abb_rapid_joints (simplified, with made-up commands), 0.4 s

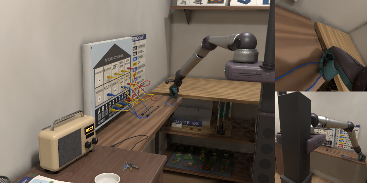R joints 51 95 20 43 93 -20 -112, 556 -497 -4, -10 -9 -99, 64 -77 0, 0, tips 18 38 106, 20 52 107, 6 44 67, -10 40 60, -21 40 54. Torso joints 866. Base. Camera 58 1849 624, 31 -92 -24, -95 -32 1
MoveAbsJ [50.7,94.9,19.6,43.4,92.8,-20.1,-112.0], v10, fine, tool0;
g_MoveTo 0.0;
Set_thumb [18.1,38.1,105.8];
Set_index [20.2,51.8,106.5];
Set_middle [6.4,43.6,66.7];
Set_ring [-9.7,39.8,59.7];
Set_little [-21.2,39.9,54.1];
Set_torso [865.8];
Set_base [0.0,0.0,0.0];

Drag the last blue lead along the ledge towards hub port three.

MoveAbsJ [51.0,92.3,19.4,46.6,92.4,-20.4,-110.6], v40, fine, tool0;
g_MoveTo 0.3;
Set_thumb [18.1,45.1,102.8];
Set_index [20.2,45.9,104.3];
Set_middle [6.4,44.6,63.3];
Set_ring [-9.7,40.4,57.5];
Set_little [-21.2,40.9,52.1];
